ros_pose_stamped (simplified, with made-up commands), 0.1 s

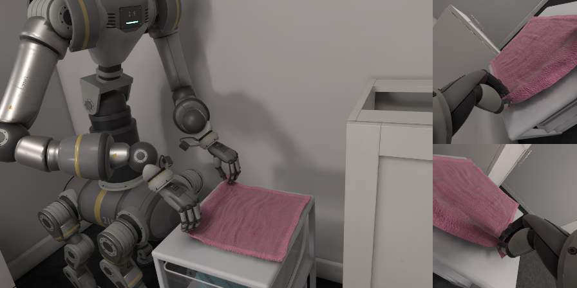R 516 -232 657, 2 0 -100, 100 4 2, 2, tips 13 33 103, 18 47 105, 4 48 105, -11 43 102, -23 45 92. L 488 -1 657, 2 0 -100, -100 -5 -2, 1, tips 13 -34 103, 17 -48 105, 3 -47 104, -10 -43 102, -23 -45 92. Camera 1005 -783 1152, -53 76 -37, 84 53 -12
right_pose: {position: {x: 0.5162, y: -0.2315, z: 0.6567}, orientation: {x: 0.691, y: 0.723, z: 0.006, w: 0.009}}
right_gripper: {position: 0.0015}
right_thumb: {thumb_x: 0.0131, thumb_y: 0.0332, thumb_z: 0.1034}
right_index: {index_x: 0.0177, index_y: 0.0470, index_z: 0.1049}
right_middle: {middle_x: 0.0039, middle_y: 0.0475, middle_z: 0.1047}
right_ring: {ring_x: -0.0105, ring_y: 0.0430, ring_z: 0.1025}
right_little: {little_x: -0.0231, little_y: 0.0448, little_z: 0.0921}
left_pose: {position: {x: 0.4883, y: -0.0013, z: 0.6566}, orientation: {x: -0.723, y: 0.691, z: -0.006, w: 0.009}}
left_gripper: {position: 0.0015}
left_thumb: {thumb_x: 0.0131, thumb_y: -0.0338, thumb_z: 0.1032}
left_index: {index_x: 0.0173, index_y: -0.0482, index_z: 0.1050}
left_middle: {middle_x: 0.0034, middle_y: -0.0475, middle_z: 0.1042}
left_ring: {ring_x: -0.0104, ring_y: -0.0435, ring_z: 0.1023}
left_little: {little_x: -0.0228, little_y: -0.0453, little_z: 0.0920}

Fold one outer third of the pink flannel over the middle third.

right_pose: {position: {x: 0.5189, y: -0.2311, z: 0.6707}, orientation: {x: 0.691, y: 0.723, z: -0.001, w: 0.002}}
right_gripper: {position: 0.0000}
right_thumb: {thumb_x: 0.0141, thumb_y: 0.0412, thumb_z: 0.1004}
right_index: {index_x: 0.0173, index_y: 0.0425, index_z: 0.1034}
right_middle: {middle_x: 0.0039, middle_y: 0.0460, middle_z: 0.1041}
right_ring: {ring_x: -0.0106, ring_y: 0.0438, ring_z: 0.1025}
right_little: {little_x: -0.0231, little_y: 0.0448, little_z: 0.0922}
left_pose: {position: {x: 0.4916, y: -0.0018, z: 0.6696}, orientation: {x: -0.723, y: 0.691, z: -0.001, w: 0.003}}
left_gripper: {position: 0.0000}
left_thumb: {thumb_x: 0.0133, thumb_y: -0.0406, thumb_z: 0.1009}
left_index: {index_x: 0.0170, index_y: -0.0421, index_z: 0.1030}
left_middle: {middle_x: 0.0035, middle_y: -0.0457, middle_z: 0.1034}
left_ring: {ring_x: -0.0104, ring_y: -0.0436, ring_z: 0.1023}
left_little: {little_x: -0.0226, little_y: -0.0452, little_z: 0.0920}
